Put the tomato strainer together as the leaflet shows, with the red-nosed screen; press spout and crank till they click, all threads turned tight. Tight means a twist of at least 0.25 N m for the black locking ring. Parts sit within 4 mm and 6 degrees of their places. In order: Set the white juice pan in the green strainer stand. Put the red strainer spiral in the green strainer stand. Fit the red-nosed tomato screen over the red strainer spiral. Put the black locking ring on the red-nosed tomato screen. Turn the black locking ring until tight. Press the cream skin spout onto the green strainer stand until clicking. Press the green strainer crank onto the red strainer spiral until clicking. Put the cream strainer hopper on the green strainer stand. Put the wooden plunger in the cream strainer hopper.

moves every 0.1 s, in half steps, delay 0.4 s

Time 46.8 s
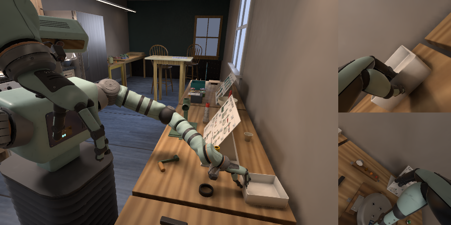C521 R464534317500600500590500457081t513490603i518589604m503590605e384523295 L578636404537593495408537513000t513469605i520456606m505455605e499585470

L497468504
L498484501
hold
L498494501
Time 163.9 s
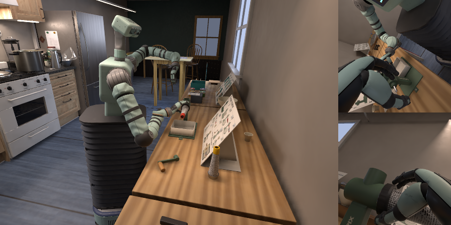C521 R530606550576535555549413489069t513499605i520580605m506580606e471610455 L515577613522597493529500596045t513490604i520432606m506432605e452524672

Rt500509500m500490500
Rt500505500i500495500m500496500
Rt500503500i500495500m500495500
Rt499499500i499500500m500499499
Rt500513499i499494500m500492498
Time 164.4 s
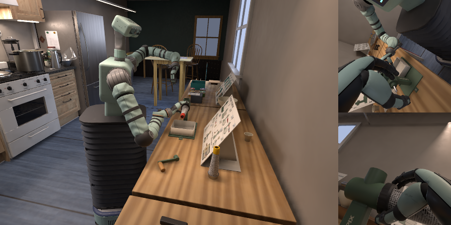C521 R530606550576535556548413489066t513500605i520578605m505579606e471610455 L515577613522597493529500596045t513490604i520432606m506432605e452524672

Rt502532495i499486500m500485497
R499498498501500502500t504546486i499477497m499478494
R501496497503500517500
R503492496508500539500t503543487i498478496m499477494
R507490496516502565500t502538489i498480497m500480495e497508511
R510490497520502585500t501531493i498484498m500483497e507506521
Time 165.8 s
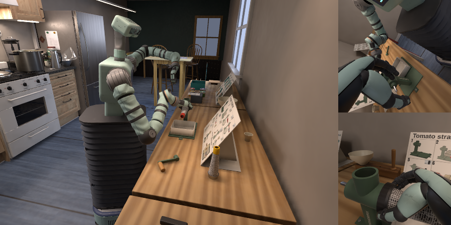C521 R531606550515570569597502477054t514505604i520572605m505571605e475612465 L515577613522597493529500596045t513490604i520432606m506432605e452524672

R501506497521500598500t502536492i499482498m499481495e544464500
R499506498520500597500t501533493i499484498m499483496
R499504498518500581500t501530495i498486499m499485497
R499500498515500558500t500526496i498488499m500487498e514488513
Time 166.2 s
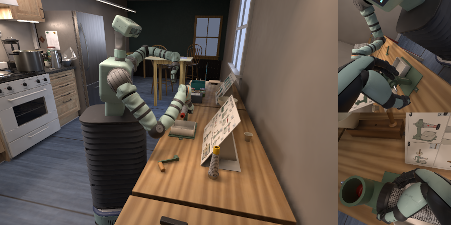C521 R531606550466549580568572485054t513506605i520572605m506572606e487605469 L515577613522597493529500596045t513490604i520432606m506432605e452524672

R496498497509500532500t500521498i499490500m500489499
Rt500514499i500492500m500491499
R496496497501500502500t500509499i500494500m500493499
Rt500508500i499495500m500493499
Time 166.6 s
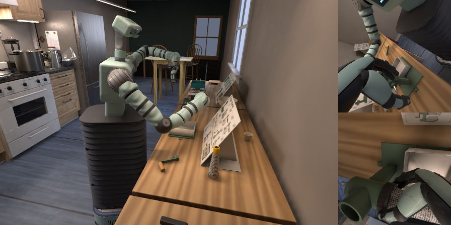C521 R532607550447503585503600499053t513507605i520572605m505571605e495598470 L515577613522597493529500596045t513490604i520432606m506432605e452524672

Rt500509500i499494500
R497496499499500498500t500504500i500497500m500497500
R497496499499500494500t499500500i501500500m500500501
R496494497500500491500t500499500i500501500m500501500
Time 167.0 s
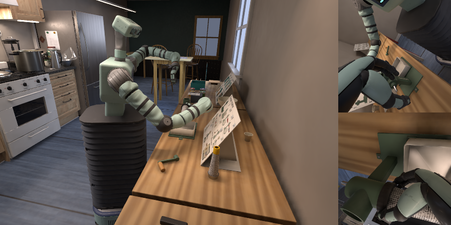C521 R531607550447491585489599503054t513506604i520573605m506573606e495598471 L515576613522597493529500596045t513490604i520432606m506432605e452524672

R497494499499500489500t500499500i500502500m500502500
R497494499493500476500t500498500i500502500m500502500
R497492499491500459500t500495500i500504500m500504500
R497492499487500436500t500494500i500506500m500506499e483516498
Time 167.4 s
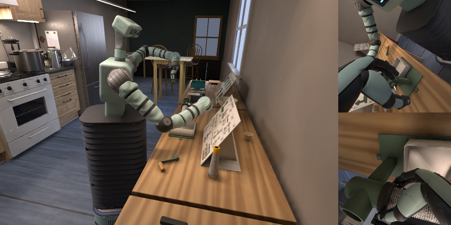C521 R531607550447494585492600502056t513505605i520574605m506574606e495598471 L515576613522597493529500596045t513490604i520432606m506432605e452524672

R495490498481500417500i500503500m500504499e473526501
R493486499479500406500e465532504
R491488500478500404500e458538507
R489490501478500404500t499500500
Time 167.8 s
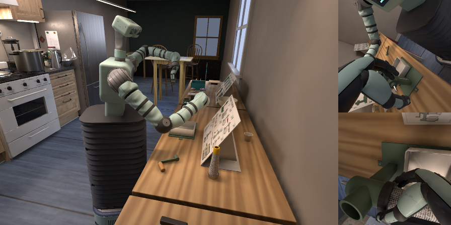C521 R531606550448512584516599496063t513502605i520578605m506577606e494599469 L515577613522597493529500596045t513490604i520432606m506432605e452524672

R489492501480500403500
R488494502480500403500
R487498501478502404500e447522468
R487500501478502404500e459508452
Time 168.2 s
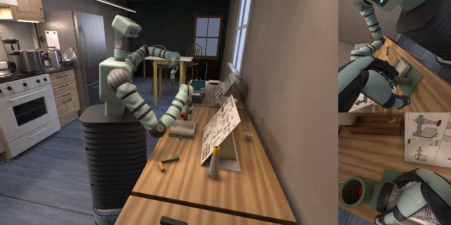C521 R531606550473556578577562482069t513499605i520580605m506580605e487606470 L515577613522597493529500596045t513490604i520432606m506432605e452524672

R487502501480500403500e465502451
R488504502480498403500e473498456
R488506502478498404500e482494469
R488508502482498419500e494494481
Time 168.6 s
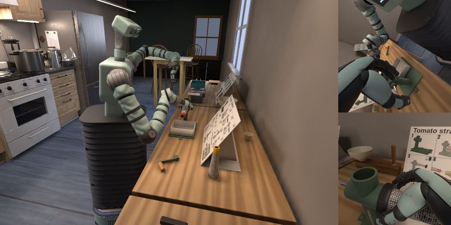C521 R531606550516571569597500477069t512499605i520580605m506580605e474613466 L515577613522597493529500596045t513490604i520432606m506432605e452524672

R490508503487498441500e504494491
R496506500493498467500e505496497
R497502499498498488500
hold
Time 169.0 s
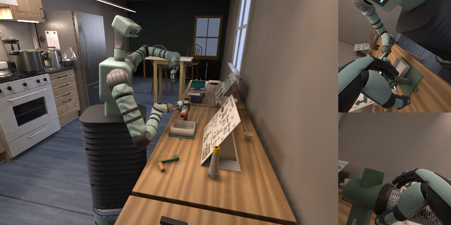C521 R530605550567548557565426485069t512499605i520580605m506580605e468613457 L515576613522597493529500596045t513490604i520432606m506432605e452524672

hold
Rt500501500i500498500m500498500
Rt500507500i500495500m500495500
Rt500509500i500495500m500495500
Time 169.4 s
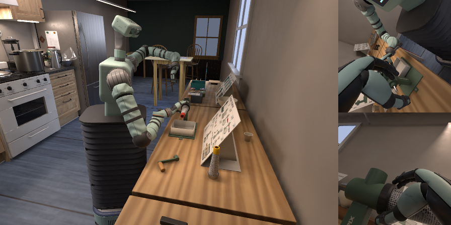C521 R530606551576535556548413489069t512499605i520580605m506580605e469612456 L515577613522597493529500596045t513490604i520432606m506432605e452524672

R499498498t500504500i500494500m500495500
Rt500499500i500494500m500495500
Rt500499500i500499500m500498500
Rt501515499i499494500m500494499
Rt502533495i499485499m500486498
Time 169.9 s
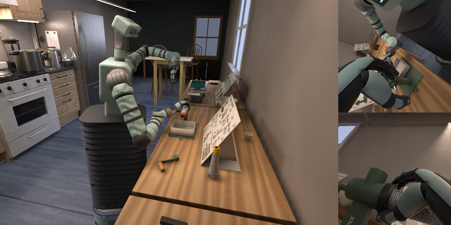C521 R530606551576535556548413489059t513504605i520576605m506576605e469612456 L515577613522597493529500596045t513490604i520432606m506432605e452524672

R499498498501500502500t504547486i498476497m499479495
R501496497504500516500t504544487i498477497
R503492496508502539500t503542487i498477496m499479495
R507490496514502566500t502537490i498480497m500482496e496508514
R509490495521500587500t501530494i498484498m500486497e509506525
R510494494522500596500t500522497i498489499m500491499e517506539
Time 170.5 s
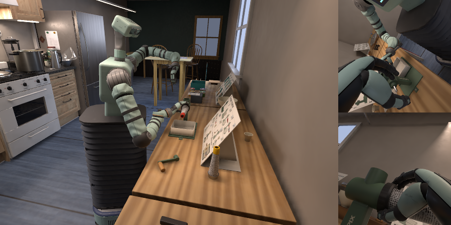C521 R530606551575535556549413489052t513507605i521572605m505572605e469612456 L515577613522597493529500596045t513490604i520432606m506432605e452524672

R511496496521500598500t499516499i499492500m500494500e525506552
R510498497521500598500t499511500i499494500m500496500e533502562
R509500495521500598500t498509500i499495500m500497500e542494562
R507500496521500598500e552482547
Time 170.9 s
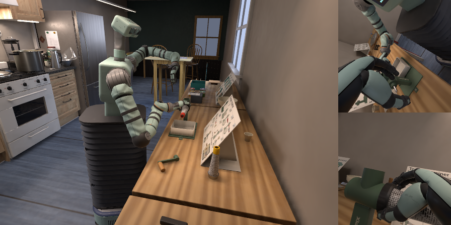C521 R530606550553559561582446480052t513506605i521571605m505571605e468614459 L515576613523597493529500596045t513490604i520432606m506432605e452524672

R506502499523500597500t499518499i498491500m500492499e559468524
R505502497523500597500t502531494i498484498m500486497
R504502495522498600500t507545486i497476496m499478494
R504504495522498600500t509546485i497474496m499477494e552458494
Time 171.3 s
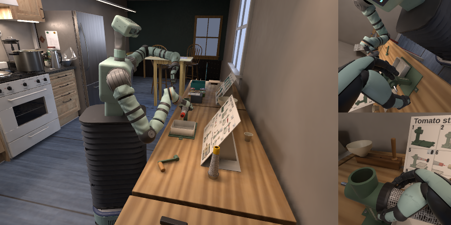C521 R531606550501569572595521478054t513505605i521572605m506572605e475614471 L515577613522597493529500596045t513490604i520432606m506432605e452524672

R504504495521500598500t510541488i497477497m499480495
R503504496518502584500t511533492i497481498m500485496
R503502496515502563500t514524496i497486499m500489498e518482508
R503498501509500536500t510509500i498491500m501496500
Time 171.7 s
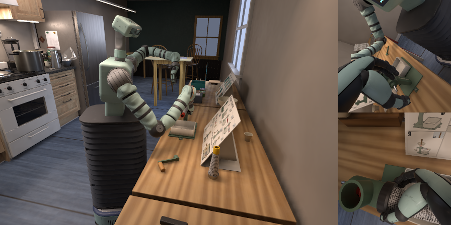C521 R531607550458539582554584488051t507508604i521572605m506571605e487606473 L515577613522597493529500596045t513490604i520432606m506432605e452524672

R502496503504500516500t508503500i498493499m501498500
Rt507500501i498495500m500499501
Rt507498501i498496500m501500501
Rt506498500i498496500m501500500
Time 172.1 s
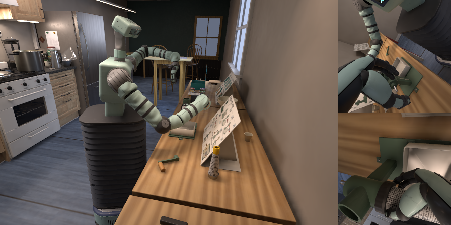C521 R531607550447497585496600501042t504516604i522572605m505569604e493600473 L515576612523597493529500596045t513490604i520432606m506432605e452524672

R497496506499500498500t502500500i500498500m500499500
R497496506498500497500t500501500i501500500
R497494506498502492500t500499500i501501500m500501500
R497494506497502490500t500498500i500501500m500502500
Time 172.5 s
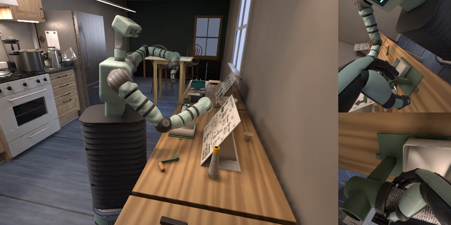C521 R531607549447492584489599503045t504514604i522573605m505570605e494600473 L515576612522597493529500596045t513490604i520432606m506432605e452524672

R497496504497500486500t501497500i500502500m501502500
R497496504496500481500t501493501i500504500m501504500
R497496506494500473500t506483501i499509500m501510500
R496494505492500465500t510479500i498509500m501513500e491512505
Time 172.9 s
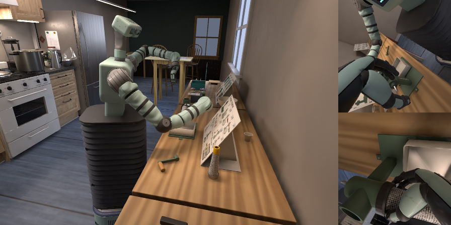C521 R532607549447494584493600502046t504514603i522574605m504571605e494600473 L515576612522597493529500596045t513490604i520432606m506432605e452524672

R497494502491502468500t511483499i498504500m501509500
R498494501493502476500t505496500i499498500m500501500
R499496498497500486500t501503501i500496500m500496500
hold
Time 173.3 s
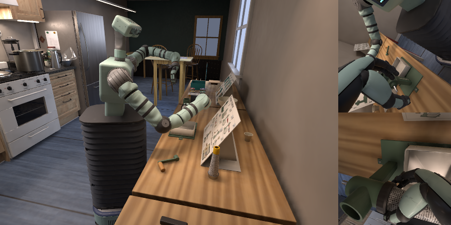C521 R532606550446502584504600500053t503511603i522578605m505575605e493600472 L515576613522597493529500596045t513490604i520432606m506432605e452524672

Ri500499500
hold
Rt500501500i500498500m500498500
Rt500506500i500492500m500493500
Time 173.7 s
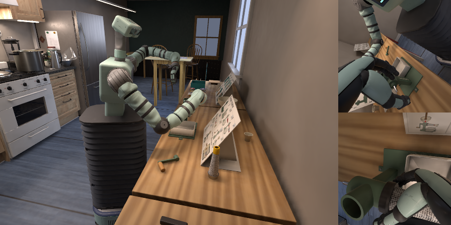C521 R531606551449518584525597494076t513495604i520582605m505583605e492602473 L515576613522597493529500596045t513490604i520432606m506432605e452524672

Rt500511500i500488500m500488500
Rt500511500i500489500m500489500
Rt500509500i500501500m500499500
Ri499496500m500497499
Rt501524498i498486500m500488498
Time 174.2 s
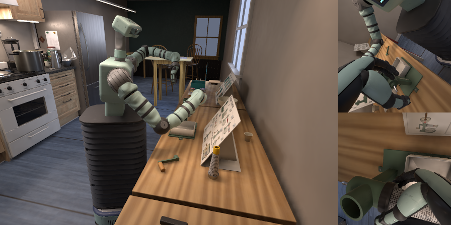C521 R531606551449519584526596494070t513498605i520580605m505580605e492602473 L515577613522597493529500596045t513490604i520432606m506432605e452524672

Rt503539490i498476497m500478495
Rt503542488i498475497m499477495
R497498499502500503500t504543485i498473495m499476493
R497498499502500508500
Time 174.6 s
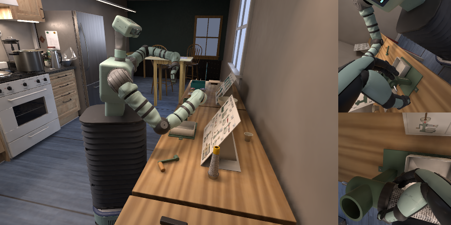C521 R532606551449519584526597494056t513506605i520575605m505574605e492602473 L515577613522597493529500596045t513490604i520432606m506432605e452524672

R497498499503500514500
R497500499506500522500t504542487i497475496m500477495
R496500497507500524500t504536491i497479497m500481496
R496498497507500524500t504529495i498484499m500485498e505496509
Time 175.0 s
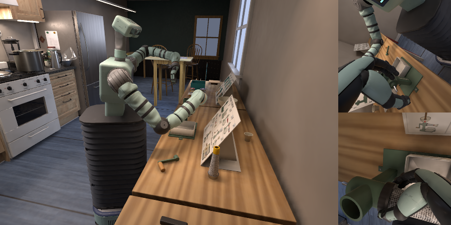C521 R532606550449517584524597495052t513508605i521573605m504572605e492602473 L515577613522597493529500596045t513490604i520432606m506432605e452524672

R498498497507500521500t505521497i498488499m500489498
R501498497507500517500t505512500i498492500m501493500
R501496497504500511500t506508500i497494500m501495500
R498496497t507509500
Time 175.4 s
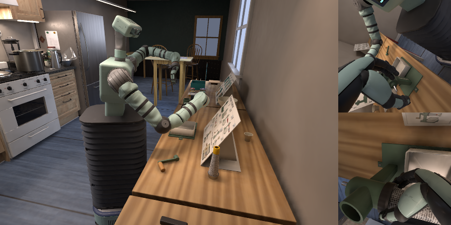C521 R531607551447508585509600497052t510507605i521572605m505571605e493601472 L515577613522597493529500596045t513490604i520432606m506432605e452524672

Rt507520498i497488499m500489498
R497496499t507535492i498480498m499481496
Rt507545486i497474496m499476494
hold
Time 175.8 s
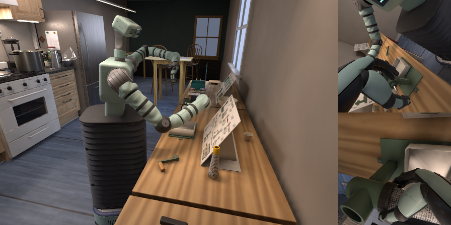C521 R532607551447501585500600499054t510506605i521573605m505572605e493600473 L515577613522597493529500596045t513490604i520432606m506432605e452524672

Rt505529494i498484498m500485497
Rt501504500i500497500m500497500
Rt500498500i500501500m500501500
Rt500498500i500502500m500502500
Rt501498500i500502500m500502500
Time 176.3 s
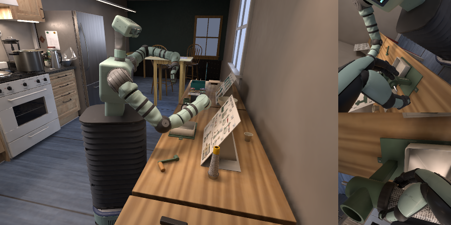C521 R531607551447500585500600500052t511508605i520572605m505572605e493600473 L515576613522597493529500596045t513490604i520432606m506432605e452524672

Rt501498500i500502500m500502500
Rt501493500i500507500m500507500
Rt501494500i499506500
Ri499504500
Rm500501500
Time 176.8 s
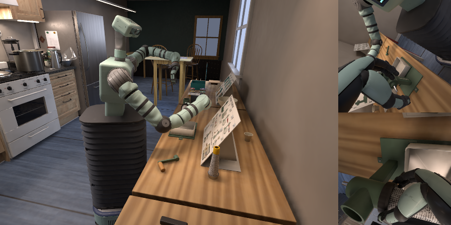C521 R532607551447500585499600500058t511504605i521575605m505575605e493600473 L515577613522597493529500596045t513490604i520432606m506432605e452524672

R500498496
R503496489t501500500
R507496480501500497500
R514496472
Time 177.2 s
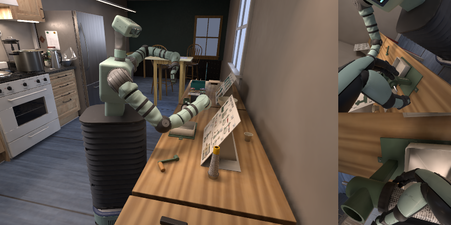C521 R532607551447499585499600500071t512498605i520581605m505581605e493600473 L515577613522597493529500596045t513490604i520432606m506432605e452524672

R521496463499500498500
R526496453
R527498450e511484487
R522498458
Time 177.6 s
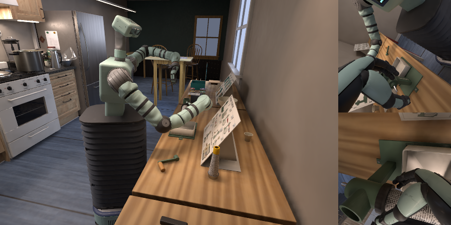C521 R533606548447500585500600500071t512498605i520581605m505581605e494600472 L515577613522597493529500596045t513490604i520432606m506432605e452524672

R516496471
hold
hold
hold
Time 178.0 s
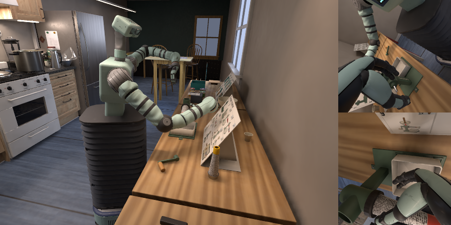C521 R539607538447500585500600500071t513498605i520581605m505581605e496596468 L515576613522597493529500596045t513490604i520432606m506432605e452524672

hold
hold
hold
hold
R503486485503502496500
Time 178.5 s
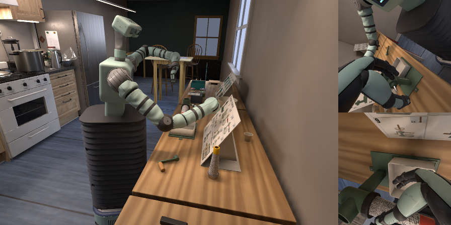C521 R541606536447500585500600500071t513498605i520581605m505581605e497595467 L515577613522597493529500596045t513490604i520432606m506432605e452524672

R508468466504504491500
R504446442509512479500
R496430424515518466500e457518444
R479428418519522457500e438536450
R465434421521526451500e422548459
R454440427522526449500e412554474
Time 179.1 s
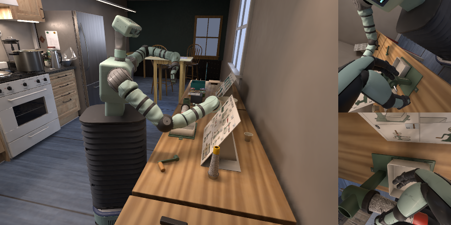C521 R542603532448501586504600501071t513498605i520581605m505581605e496594464 L515577613522597493529500596045t513490604i520432606m506432605e452524672

R447448427521524451500e409554489
R441456421518522455500e407546493
R439462417513520463500e413536492
R454470432509512479500
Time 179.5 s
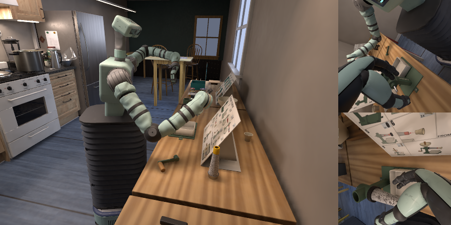C521 R538587513468503595541591511071t513498605i520581605m505581605e483601452 L515576613522597493529500596045t513490604i520432606m506432605e452524672

R474476455
R488486479
R496494493
hold
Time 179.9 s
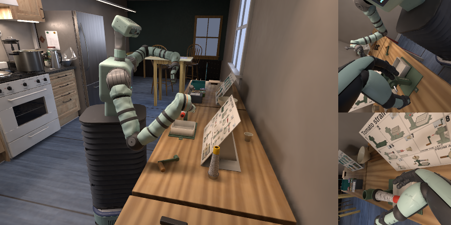C521 R527579498484501599567573510071t513498605i520581605m505581605e462611449 L515576613522597493529500596045t513490604i520432606m506432605e452524672

hold
hold
B500501496
R498498501 B500503489
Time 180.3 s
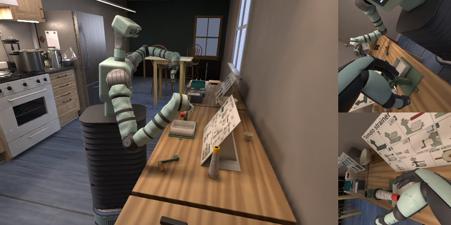C521 R524576492485499599569571511071t513498605i520581605m505581605e459610445 L515577612522597493529500596045t513490604i520432606m506432605e452524672

B500505482
B500506475
B500508468
B500510460
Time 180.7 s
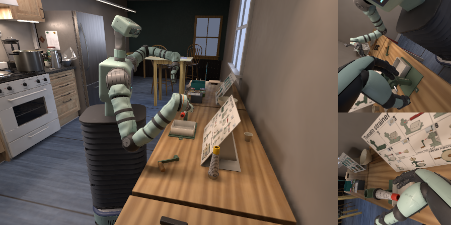C521 R523576491486499599569571510071t513498605i520581605m505581605e458610445 L516576612522597493530500595045t513490604i520432606m506432605e453524672

B500511454
B501513448
B501514442
B501515437
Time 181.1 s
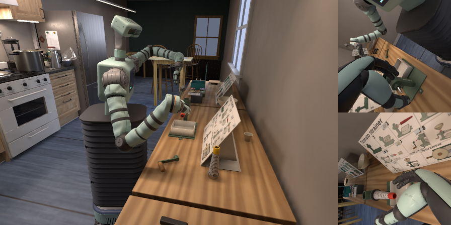C521 R518576486495499600570572504071t513498605i520581605m505581605e450610445 L521576607522597491538500592045t513490604i520432606m506432605e462524672

B501517433
B501518428
B501518426
B501519423
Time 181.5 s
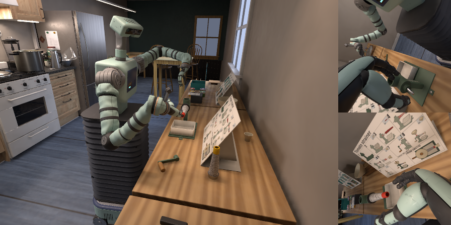C521 R507576476512499599569572492071t513498605i520581605m505581605e434610447 L530577595520597488553500585045t513490604i520432606m506432605e482524669

B501520421
B501520420
B501520419
B501520419
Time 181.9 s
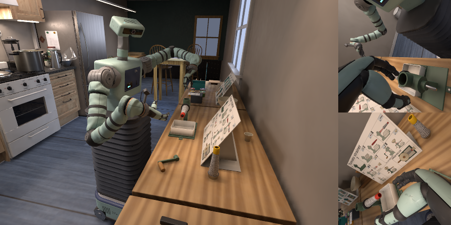C521 R490576466534499594566571477071t513498605i520581605m505581605e413610454 L539576577517597484571500570045t513490604i520432606m506432605e509524661

B501519420
B501519421
B501519424
B501518427
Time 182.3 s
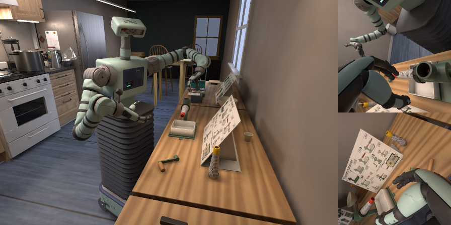C521 R469576461556499583558571461071t513498605i520581605m505581605e391610468 L544576555512597480586500550045t513490604i520432606m506432605e535524644

B501517431
B501516435
B501515440
B500514445
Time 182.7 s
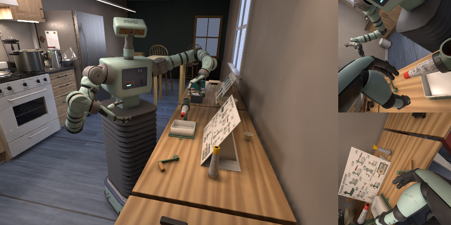C521 R447576460574499567547571448071t513498605i520581605m505581605e374610486 L543576534507597478596500528045t513490604i520432606m506432605e556524622

B500512451
B500510457
B500509464
B500507471
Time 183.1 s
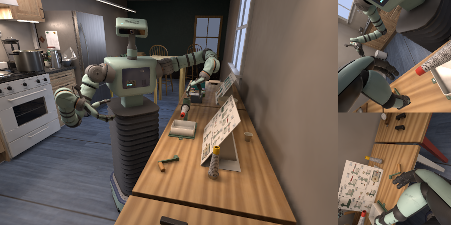C521 R432576463585499553537571441071t513498605i520581605m505581605e363610504 L539576518503597477599500511045t513490604i520432606m506432605e570524600

B500505479
B500504486
B500502493
hold
